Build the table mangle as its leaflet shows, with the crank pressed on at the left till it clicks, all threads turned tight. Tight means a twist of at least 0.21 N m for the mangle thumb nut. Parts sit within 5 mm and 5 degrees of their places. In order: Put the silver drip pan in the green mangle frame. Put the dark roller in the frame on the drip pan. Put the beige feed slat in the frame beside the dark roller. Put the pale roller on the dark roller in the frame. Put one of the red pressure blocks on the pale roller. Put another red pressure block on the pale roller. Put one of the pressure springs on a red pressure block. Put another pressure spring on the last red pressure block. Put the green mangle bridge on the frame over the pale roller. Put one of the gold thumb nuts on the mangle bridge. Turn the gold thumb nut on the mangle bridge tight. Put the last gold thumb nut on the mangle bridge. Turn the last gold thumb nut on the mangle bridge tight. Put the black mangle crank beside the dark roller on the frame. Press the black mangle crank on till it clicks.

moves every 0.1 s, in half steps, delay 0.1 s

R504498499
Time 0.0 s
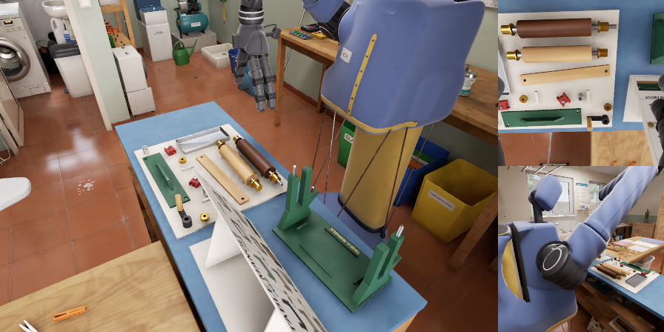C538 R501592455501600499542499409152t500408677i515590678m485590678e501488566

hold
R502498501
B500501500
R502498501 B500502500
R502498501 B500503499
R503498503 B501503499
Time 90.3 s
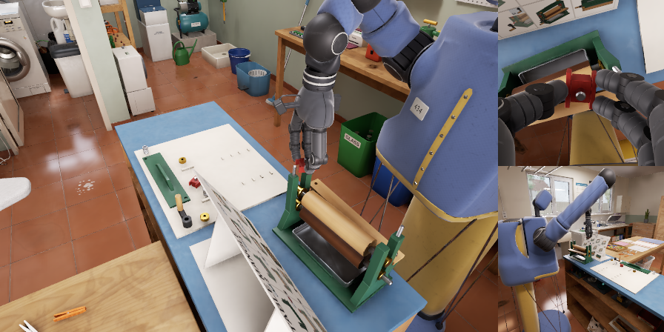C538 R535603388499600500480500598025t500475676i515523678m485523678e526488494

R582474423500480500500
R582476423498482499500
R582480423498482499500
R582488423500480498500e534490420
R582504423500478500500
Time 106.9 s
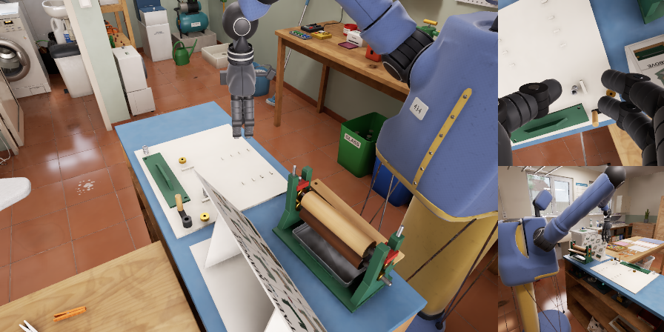C538 R492608434499600504507504400038t500469677i515530678m485530678e526494532

R411516558499530502500e483534531
R411518556499530502500e483532525
R411516556500532502500
R411516556501532504500
R411516558501530504500
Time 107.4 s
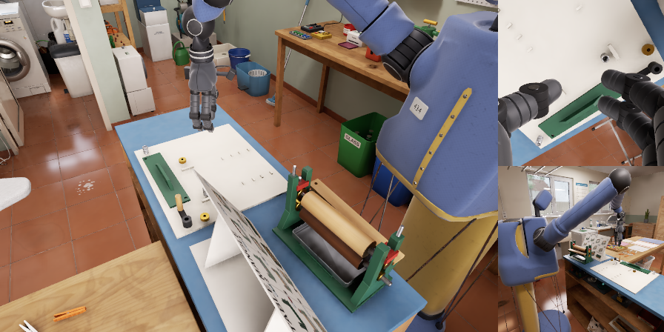C538 R470612448500600503482502402038t500469677i515530678m485530678e523501540

R411516558499530502500e482530511
R411516558499530502500
R409516557499530502500
R408516555500530502500
R409516557500530502500e474532488
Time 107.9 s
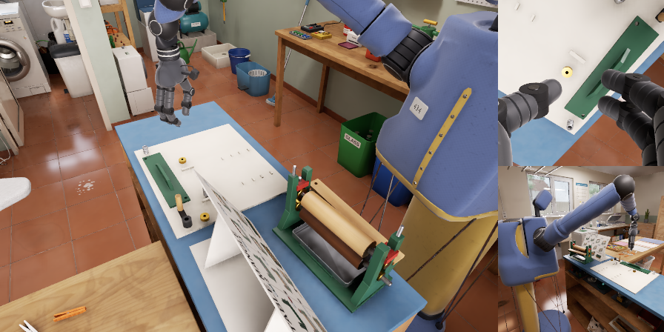C538 R443617466500600501453501412038t500469677i515530678m485530678e518509543

R411516556501528504500e475530483
R411518556501526504500e471536480
R413524556500524502500e467542475
R414532554500524502500e462548470
R418546551500526502500e457566473
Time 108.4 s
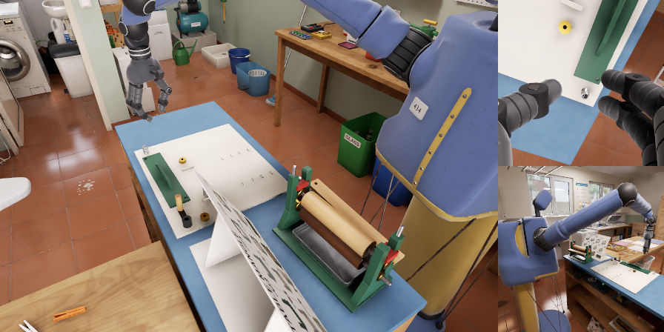C538 R419623482501600500433501426038t500469677i515530678m485530678e512517539

R424560545500528502500
R442578534500530502500
R460588522501528504500
R482582511501520504500
R496564501500510502500
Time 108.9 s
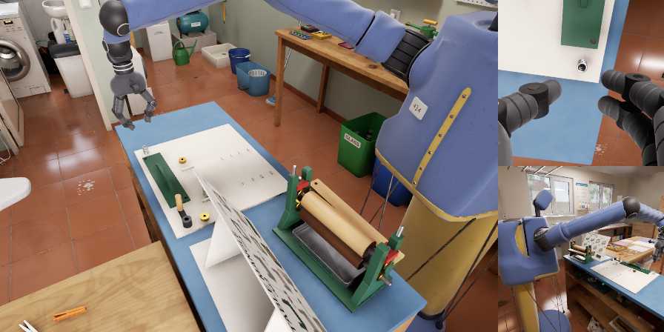C538 R401641493501600500416501445038t500469677i515530678m485530678e502534534

R503534495
R505512495
R503498497499500502500
hold
hold
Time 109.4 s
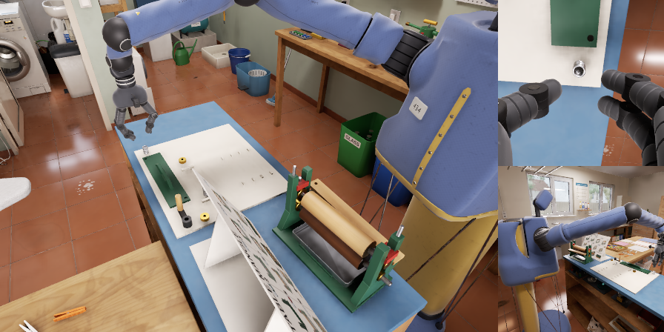C538 R400650494501600500414500449038t500469677i515530678m485530678e500539536

Rt500505500i500495500m500509500
hold
Rm500509500
Rt500502500
hold
